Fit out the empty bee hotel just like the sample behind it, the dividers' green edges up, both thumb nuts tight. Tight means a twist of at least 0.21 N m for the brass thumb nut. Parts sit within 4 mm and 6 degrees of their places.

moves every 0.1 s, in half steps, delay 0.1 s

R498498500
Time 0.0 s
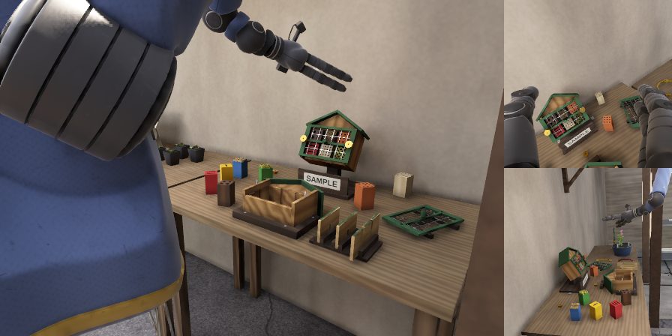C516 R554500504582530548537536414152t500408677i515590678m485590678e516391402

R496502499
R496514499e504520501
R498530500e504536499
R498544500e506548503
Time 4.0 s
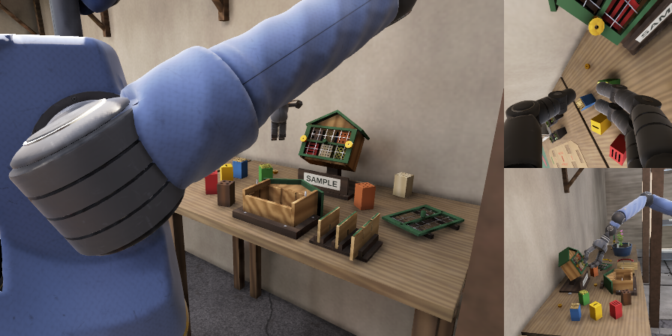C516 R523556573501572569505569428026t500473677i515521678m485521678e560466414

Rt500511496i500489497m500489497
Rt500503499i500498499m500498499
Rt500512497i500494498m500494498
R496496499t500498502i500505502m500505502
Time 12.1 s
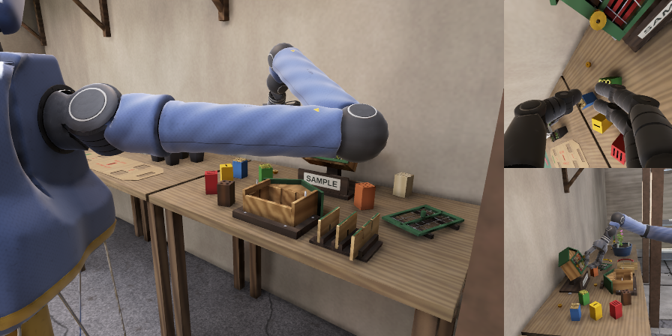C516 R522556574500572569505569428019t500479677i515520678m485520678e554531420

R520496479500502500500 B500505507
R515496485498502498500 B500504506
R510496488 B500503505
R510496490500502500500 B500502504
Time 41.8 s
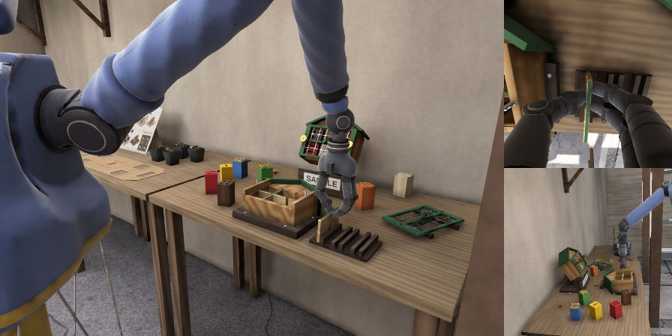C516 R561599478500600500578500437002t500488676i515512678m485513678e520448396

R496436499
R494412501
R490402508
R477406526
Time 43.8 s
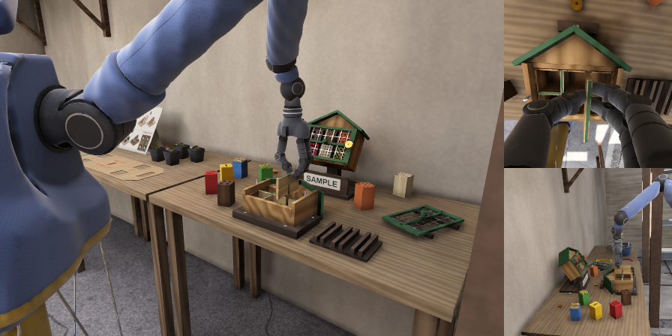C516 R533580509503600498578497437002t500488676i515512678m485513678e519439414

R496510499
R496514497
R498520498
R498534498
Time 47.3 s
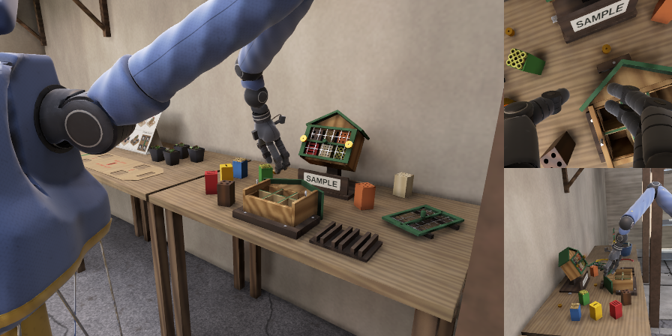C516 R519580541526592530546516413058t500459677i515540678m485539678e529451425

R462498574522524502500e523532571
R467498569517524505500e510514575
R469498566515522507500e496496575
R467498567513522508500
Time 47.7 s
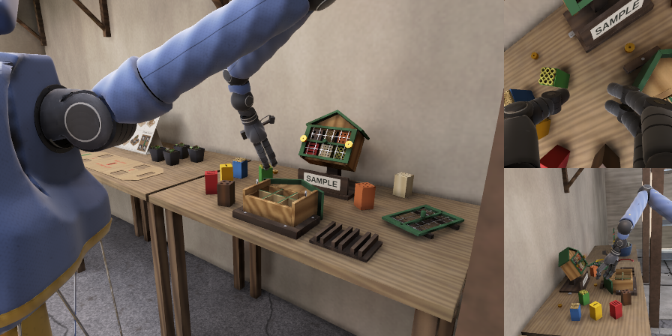C516 R512580558532587539529530409058t500459677i515540678m485540678e532454442

R467496569510522512500
R466496573505524515500
R463498581503528519500
R460500586498528522500e481504592
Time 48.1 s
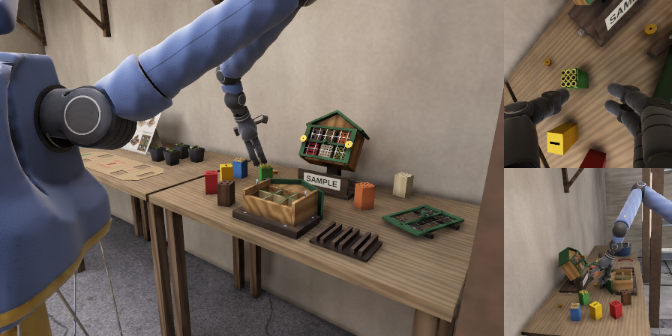C516 R505581573531587539509538408058t500459677i515540678m485540678e526448462

R464498583494526523500e485514581
R468498575491526525500
R468496571489526524500
R469496569485526524500
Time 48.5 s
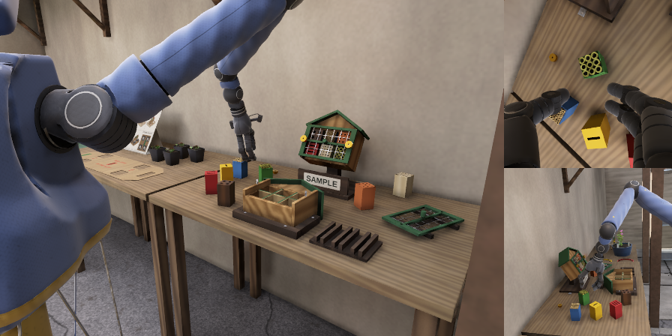C516 R497581591523593529483533407058t500459677i515540678m485540678e520447483

R469498569484524521500e474518585
R468498571484526519500e486542585
R471500570484526519500e482544584
R471506568484526519500e467536588
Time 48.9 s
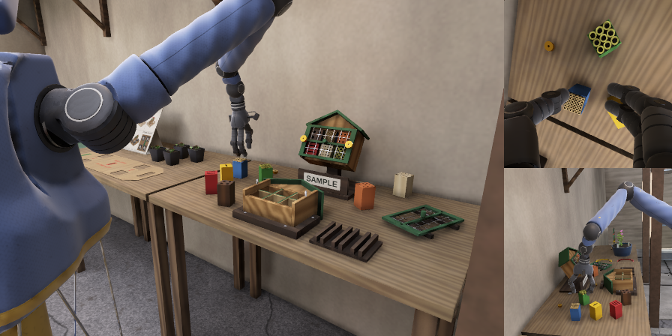C516 R490582609510599512458515410058t500459677i515540678m485540678e512452506

R470512564485524515500e459532590
R477524547488518510500
R488534520495508505500
R498530502
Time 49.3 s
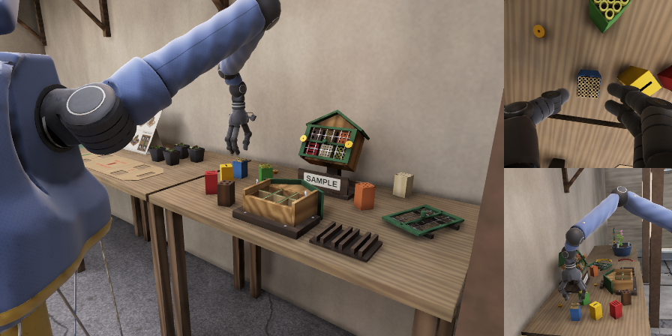C516 R485585620501600500444501417058t500459677i515540678m485540678e505456519

hold
R498498498
hold
hold
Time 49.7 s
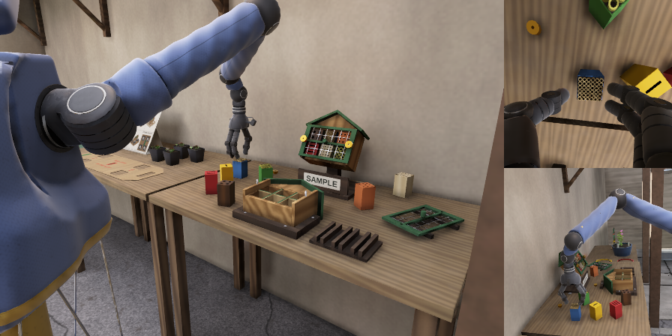C516 R485590621500600500444500417058t500459677i515540678m485540678e506459520

hold
hold
R499496496
hold
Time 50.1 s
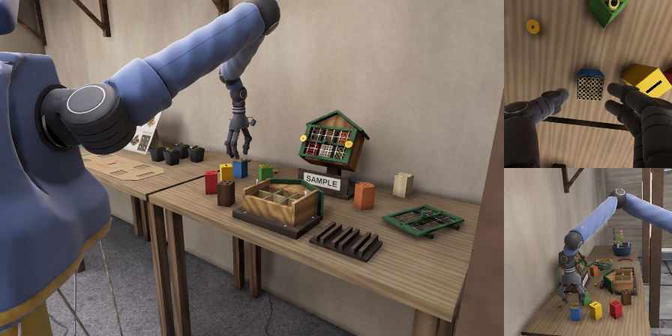C516 R485590621500600500444500417058t500459677i515540678m485540678e506459520

hold
R496498497
R497512495
R498524491
R498528491
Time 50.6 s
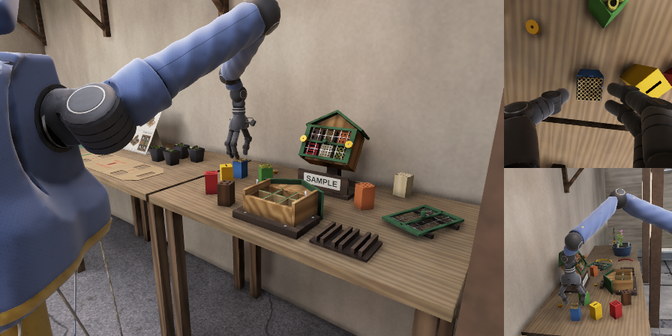C516 R485592620500600500444500417058t500459677i515540678m485540678e506460521

R499524496t500504500i500496500m500496500
R498516498t500505500i500495500m500495500
R496506497t500505500i500495500
R496500497t500505500i500495500m500495500
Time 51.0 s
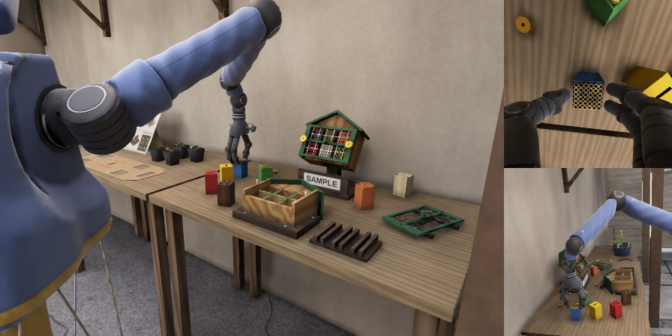C516 R485597619500600500444500417053t500462677i515537678m485537678e507462521

Rt500505500i500495500m500495500
Rt500501500i500495500m500500501
Rt500505499i500496499m500497500
Rt500512497i500492498m500492498
Rt500517495i500488497m500488497
R498492500i500488497m500488497
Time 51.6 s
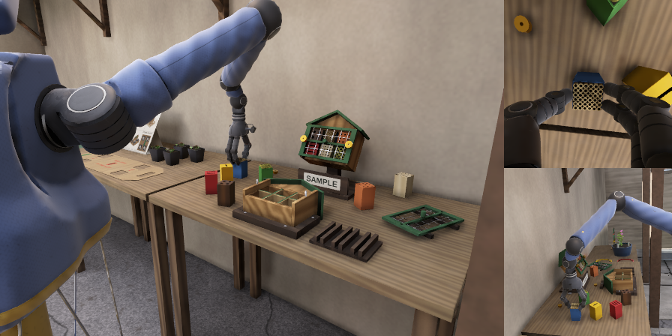C516 R485597619500600500444500417045t500465677i515533678m485533678e507462521

R498466500t500517496i500487497m500487497
R498436498
R497412495498502500500e491470484
R500402490498504500500
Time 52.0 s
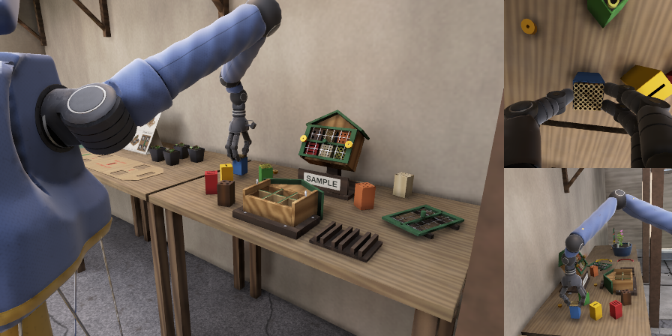C516 R485591619500600500444500417044t500467677i515533678m485533678e506459519

R507408473500512500500
R517418452500520500500
R527442432498530500500
R531468420498536500500
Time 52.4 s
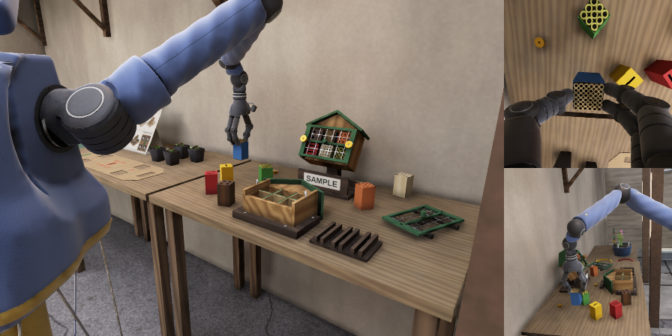C516 R487572614500600501437500423044t500467677i515533678m485533678e508450509

R532484416498538500500e556518429
R533488412498538500500
R533490412498538500500
R530490414498538500500e530496426
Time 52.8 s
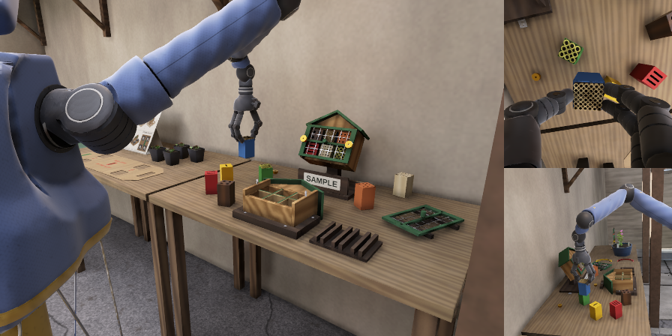C516 R495567594500600500416500446044t500467677i515533678m485533678e522453488

R530490414498538500500e524494425
R530490414498538500500e535514421
R533492412498538500500e543534423
R535494413498538500500
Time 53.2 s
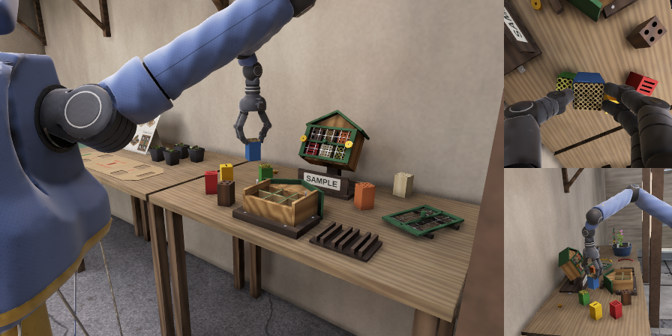C516 R501566578499600501405500468044t500467677i515533678m485533678e527453474

R532494414498538500500
R532494414498538500500
R529494422496534499500
R525494429496532499500
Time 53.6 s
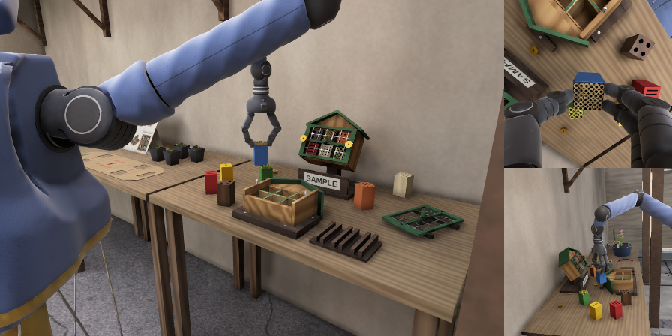C516 R509565559499600501400499496044t500467677i515533678m485533678e536463454

R522496435498530498500e519534441
R524496437498528498500e509516441
R522496439498526500500e501502441
R521496441498526500500e495492442
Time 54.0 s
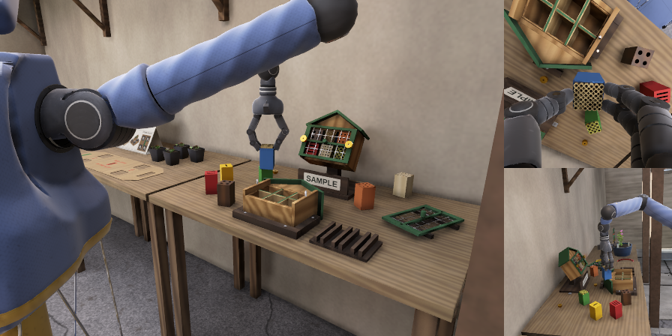C516 R515565545500600501402499519044t500467677i515533678m485533678e540470440

R521496441498526500500e487478441
R522496439498526500500e477462439
R525496431498528500500e462442432
R528494424498534500500e446422427
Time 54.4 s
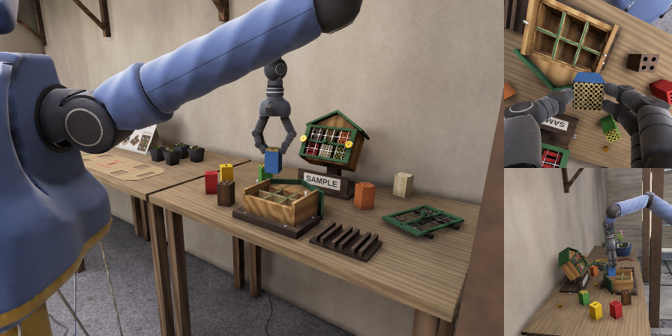C516 R520565532499600500407499538044t500467677i515533678m485533678e537465426

R529502422498534498500e441420432
R526518427500530498500e453444445
R520534449500522500500e482486464
R509542475500510500500e506514489
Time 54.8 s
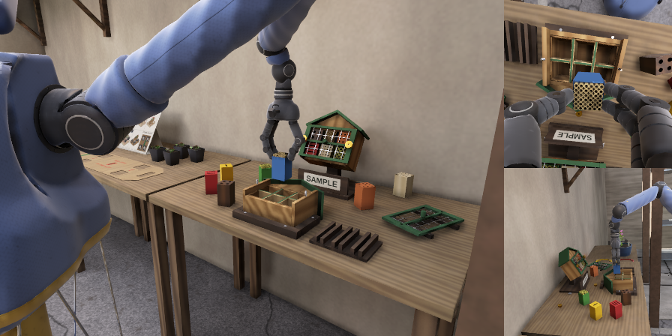C516 R526568515500600500421500561044t500467677i515533678m485533678e525449410

R501534494
hold
hold
hold
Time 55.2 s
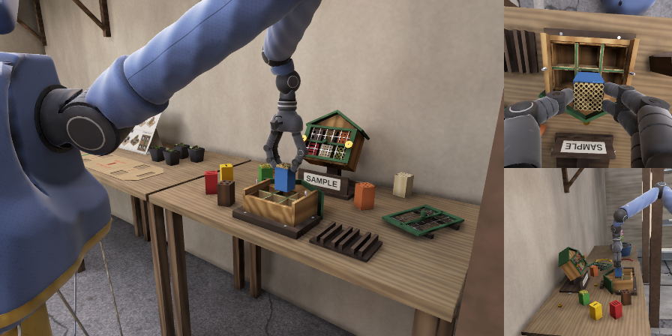C516 R528574513499600500422500563044t500467677i515533678m485533678e527451410

R498496498500502500500
hold
R498500500
R500508500
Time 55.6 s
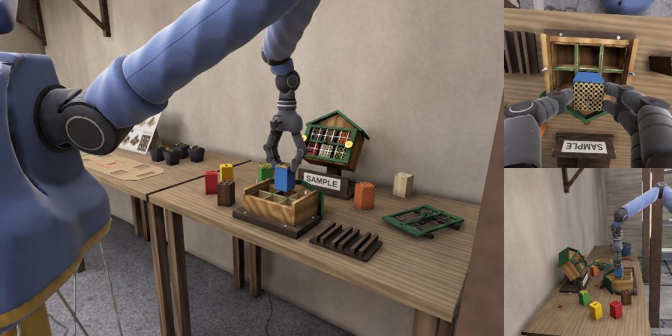C516 R527574513499600500423500563044t500467677i515533678m485533678e527451410

R502518500
R500522500
R498524498
R498532498
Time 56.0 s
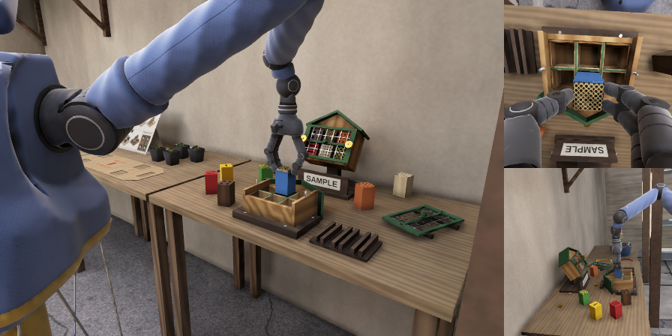C516 R528578514499600499423500563044t500467677i515533678m485533678e528454411

R498544500
R496552499
R496552497
R498538498
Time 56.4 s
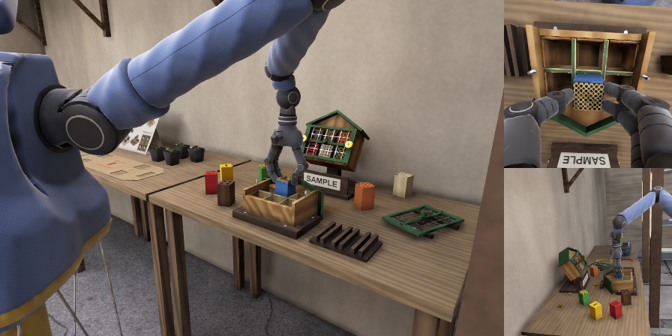C516 R528588514499600499423500563044t500467677i515533678m485533678e532459413

R496524497
R496510497
R496500499
hold
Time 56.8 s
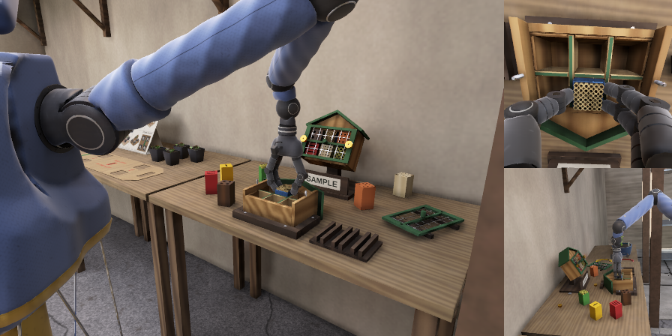C516 R528594514499600500423500563044t500466677i515533678m485533678e534463414

hold
R498500498t500511497i500491498m500491498
R498502498t500503499i500497499m500497499
Rt500499500i500501500m500501500
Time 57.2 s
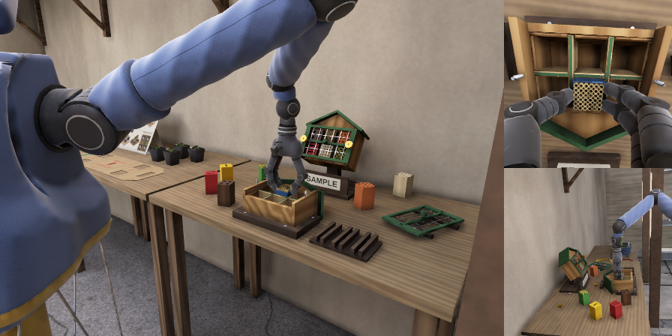C516 R528594514499600500423499563045t500466677i515533678m485533678e534463414

R498498500t500498500i500503500m500503500
R498474498t500498500i500504500m500504500
R504444499501500496500t500500499i500501500m500501500
R525428497504500489500t500495500i500505500m500505500
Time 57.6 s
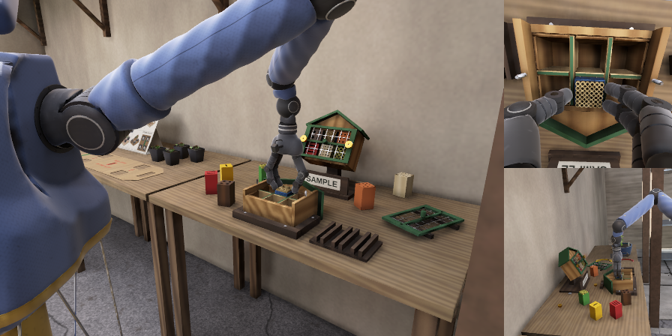C516 R528591514499600500423499563050t500463677i515536678m485536678e534462414

R548432495506502481500m500504500
R574456494509504473500
R593486495512506468500e484484475
R601498494515506464500
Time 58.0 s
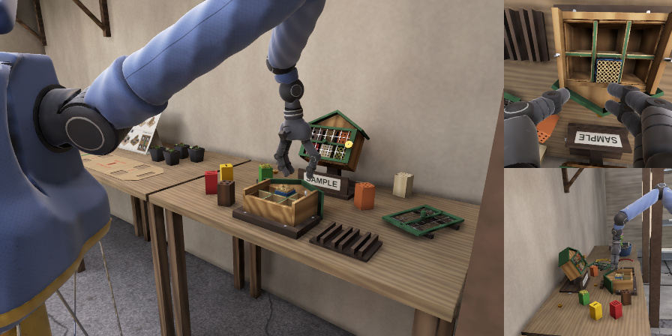C516 R541580513515599505424508565058t500459677i515540678m485540678e528454408

R599498492515504464500
R599498492517504464500
R600498496517506464500
R601498503514506468500
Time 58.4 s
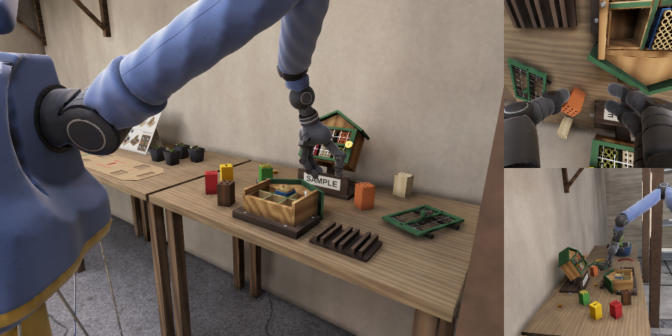C516 R564580512539591515430519569059t500459677i515540678m485540678e525453403

R604500509513504474500
R605500516512504480500
R602498523511504486500
R600498533508504491500
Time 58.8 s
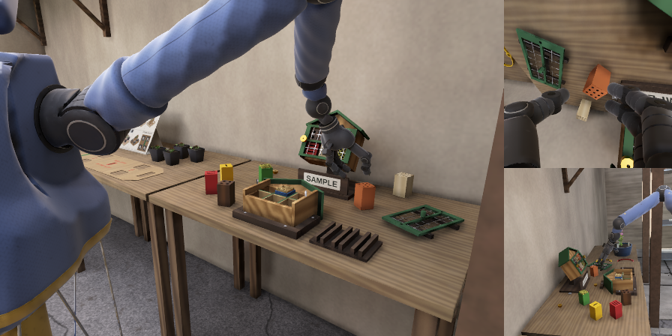C516 R588580515554582520436523574059t500459677i515540678m485540678e528457401

R598498541505504497500e532540534
R595500548503504505500
R590498553502504511500
R581498558499504514500
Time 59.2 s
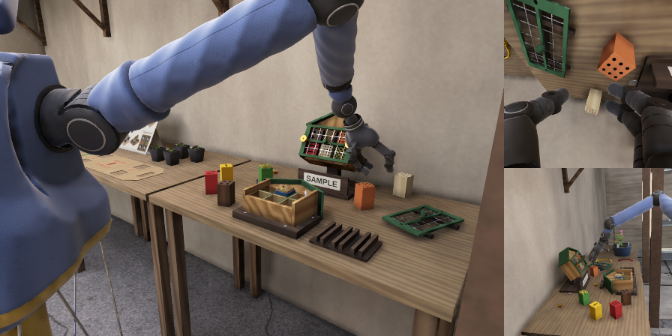C516 R609581524553582521438520576059t500459677i515540678m485540678e534465408

R573498556499504518500
R556498547497504516500
R535496531498502510500e528560546
R521494520499500506500e522552533
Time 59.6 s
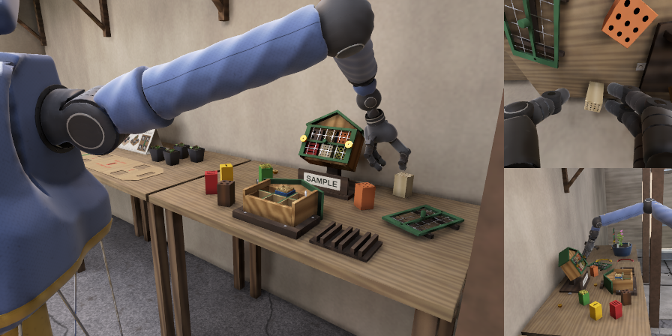C516 R624581535543589518438514577059t500459677i515540678m485540678e542478421

R517494517499500506500
R519496518499502508500
R519498518499502508500
R519498518499502506500
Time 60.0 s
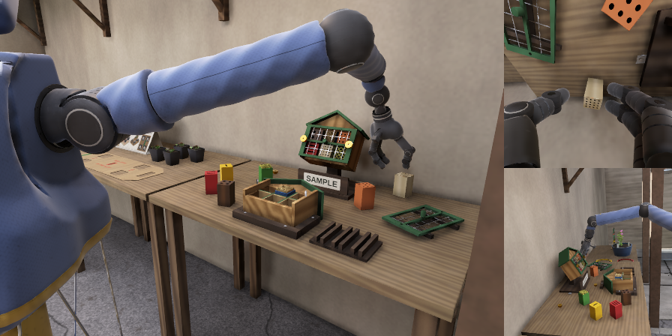C516 R628581540537591517438511578059t500459677i515540678m485540678e545485428

R519496516499502506500
R517494515499500506500
R517496515499500506500
R517496515499502506500
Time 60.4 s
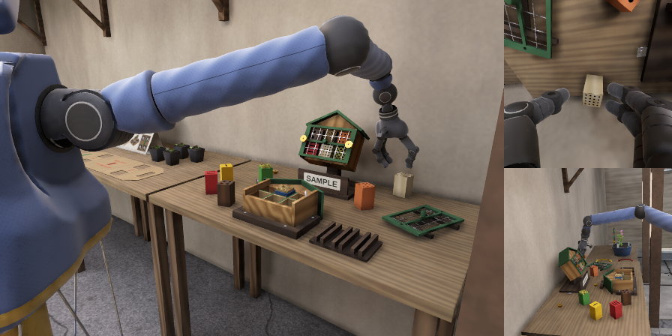C516 R633581543532593515438509578059t500459677i515540678m485540678e546487437

R517496517499502506500
R515496517499500506500e492484566
R517496515499500506500e489482569
R517494515500500508500e487486569
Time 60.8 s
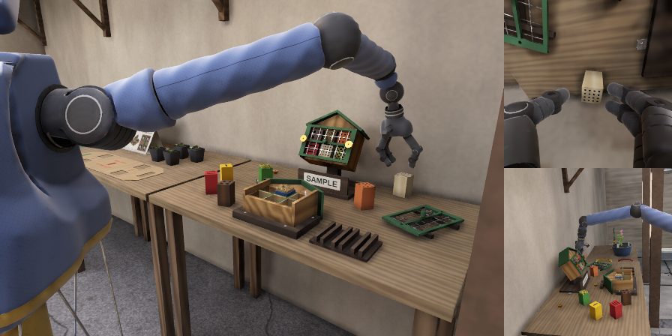C516 R637582547527595514438506578059t500459677i515540678m485540678e545483449

R515494515499502508500e486492575
R517498515499502506500e487496581
R519502520499500506500e485502589
R523502520499500508500e483514592
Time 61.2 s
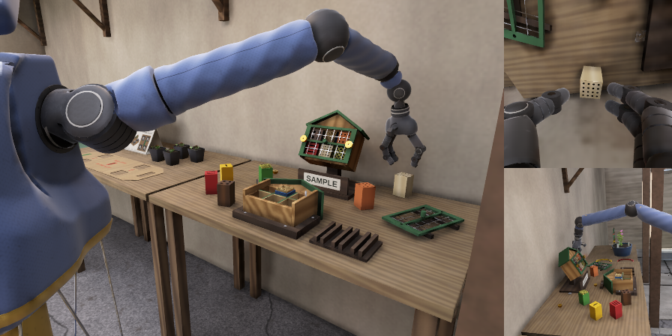C516 R642582551521597512439503579059t500459677i515540678m485540678e542479463

R521504520499502508500e484524599
R523504519499502508500e484536599
R517510515499500506500e489544581
R506526509
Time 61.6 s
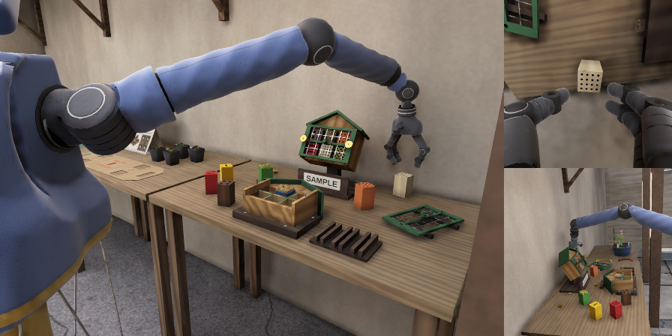C516 R647584556515598510439501579059t500459677i515540678m485540678e538481481

R500532500500500500500
R498516498
hold
hold
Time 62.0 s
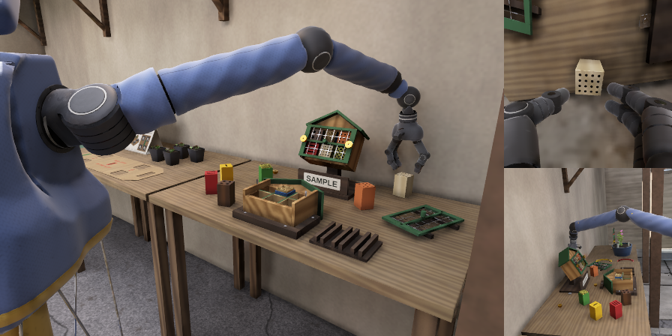C516 R648589557514598510439500579059t500459677i515540678m485540678e538486486

hold
R489512492502502500500
R484528487
R488532488
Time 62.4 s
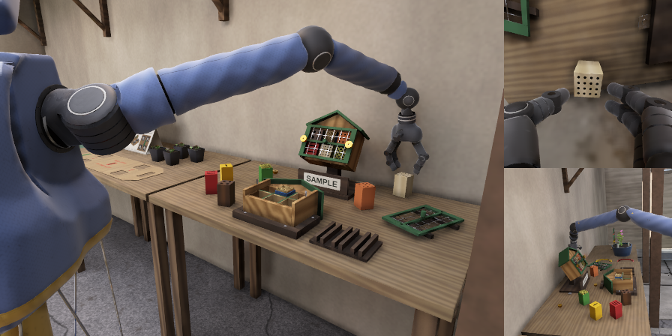C516 R647592557514598511440500580059t500459677i515540678m485540678e539486485

R493524495t500505500i500496500m500496500
R494516497i500495500
R494506499t500506500i500495500m500496500
Rt500506500i500495500m500496500
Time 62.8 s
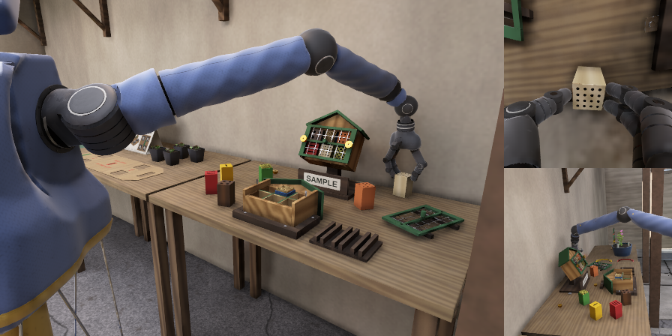C516 R646597556514598511440500580050t500463677i515536678m485537678e540488482

R496496497t500502500i500495500m500496500
Rt500500499i500499500m500496500
Rt500505499i500498500m500498500
Rt500513497i500494499m500495499
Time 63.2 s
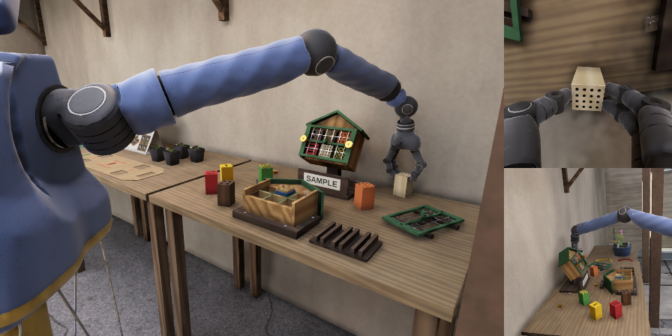C516 R646597556514598511440500580047t500464677i515534678m485534678e540488482

Rt500518495i500489497m500491498
Rt500517495i500488497m500489497
Rt500517495i500486496m500488497
R494494497
Ri500487497
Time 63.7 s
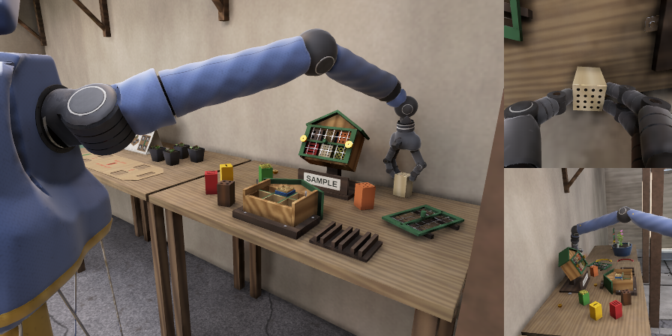C516 R646598556514598511440500580044t500467676i515534678m485534678e540488482

R494494497
hold
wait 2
R496466497
R496436497
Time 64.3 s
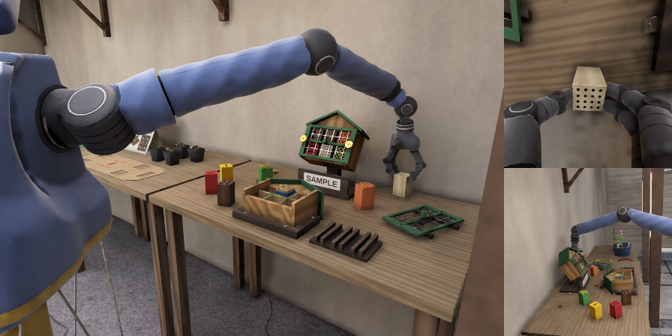C516 R646597556514598511440500580044t500467676i515534678m485534678e540487482

R493412497
R489404494
R478408488
R468422478e495472483
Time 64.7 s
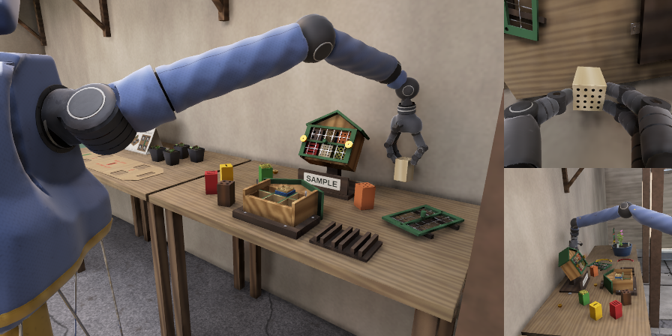C516 R645579555514598511440500580044t500467676i515534678m485534678e538479481

R459444468500498502500
R454468465
R452482465498498502500
R451486468498496502500
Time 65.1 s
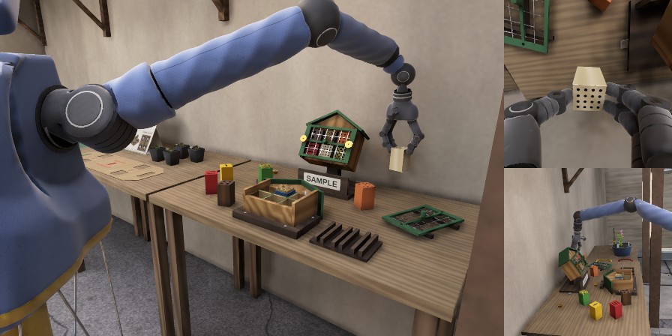C516 R636570549514598512439499579044t500467676i515534678m485534678e538471468

R449488468
R447490466500498502500
R448492462500498502500e498486447
R446492461500496502500e488470453
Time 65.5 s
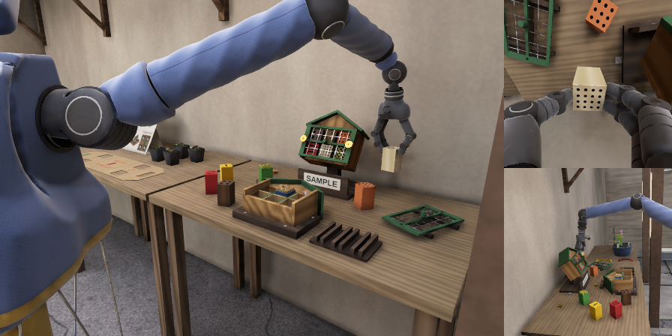C516 R626568543513598512437499578044t500467676i515534678m485534678e538467453

R441490458500496500500e482460454
R435490455500496502500e486470446
R431490455500496502500e493486442
R429492456500496502500e493494438
